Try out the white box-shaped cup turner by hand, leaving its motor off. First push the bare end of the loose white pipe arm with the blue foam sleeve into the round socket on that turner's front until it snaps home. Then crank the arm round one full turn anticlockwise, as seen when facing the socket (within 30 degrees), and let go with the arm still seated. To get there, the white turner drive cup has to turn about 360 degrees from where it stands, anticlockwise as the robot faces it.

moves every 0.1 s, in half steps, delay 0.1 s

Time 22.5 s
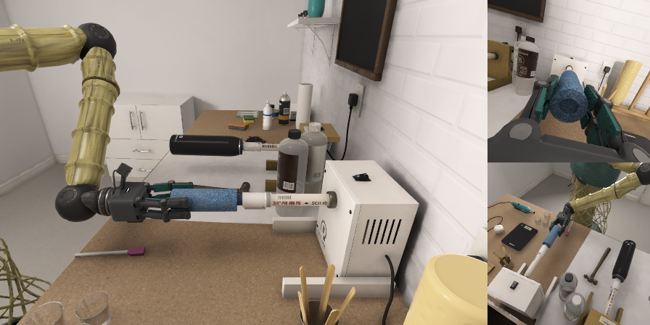C526 R466584375600500501501503400047e389507465

hold
hold
hold
R502498500500502500519
hold
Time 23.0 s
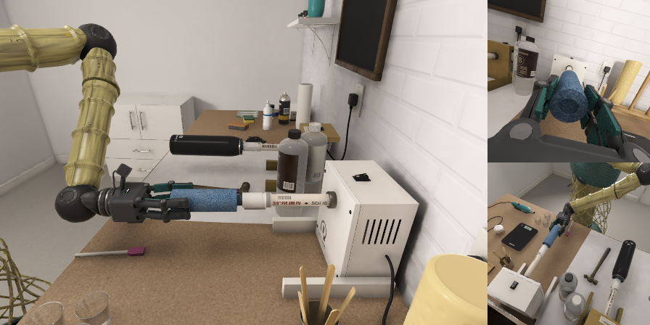C526 R466584375600500502502503400047e390507465

hold
hold
R484500500500500500534e513486490
R454500498e529466479
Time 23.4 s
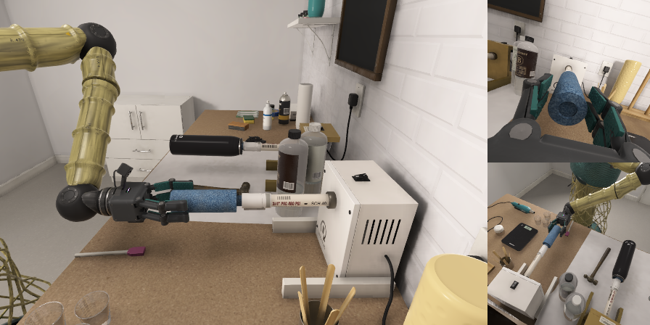C526 R466584374600500501501503400066e390507465

R426498497e544450467
R411498499e554452456
R425498501e538474468
R462500501e516496488
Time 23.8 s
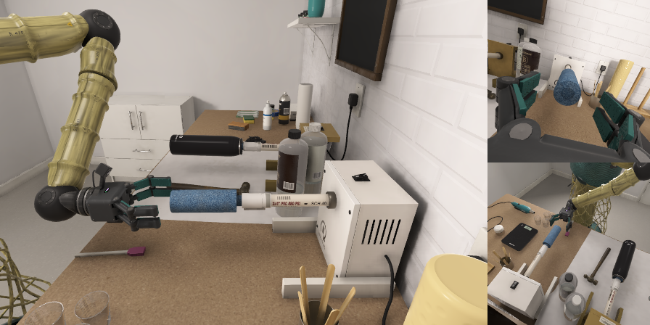C526 R452584374600500500500503400100e398498458

hold
hold
hold
R498498500
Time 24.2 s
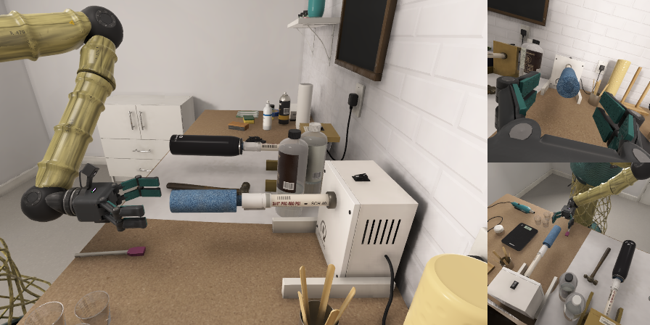C526 R448584374600500501501503400100e400497457

hold
hold
hold
R500500500
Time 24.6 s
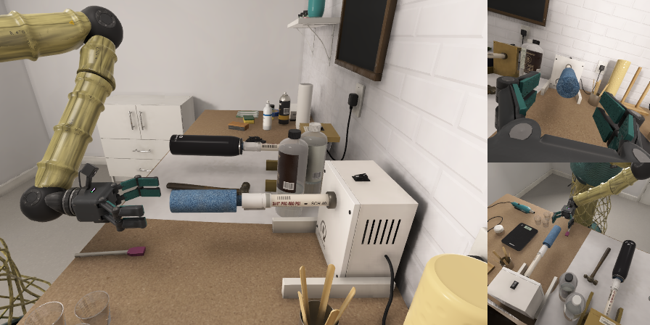C526 R447584374600500501501503400100e400497457

hold
hold
hold
hold
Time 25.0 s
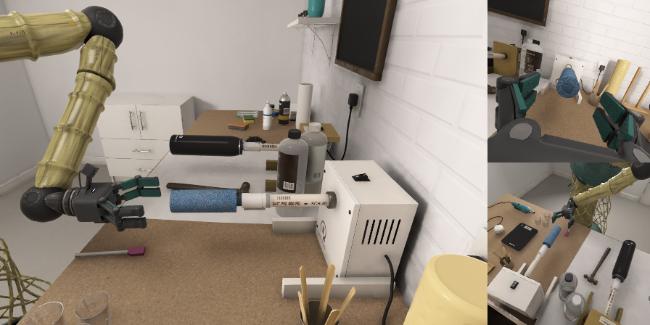C526 R447584374600500501501503400100e400497457

hold
hold
hold
hold
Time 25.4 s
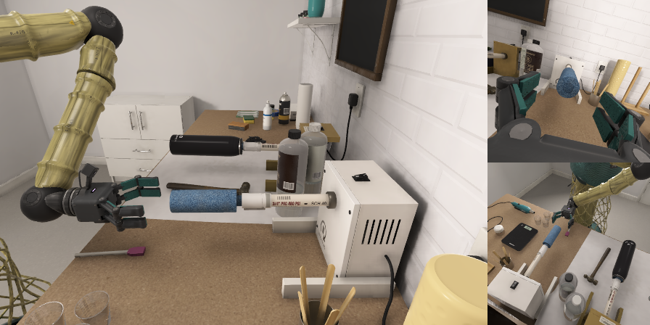C526 R447584374600500501501503400100e400497457

done
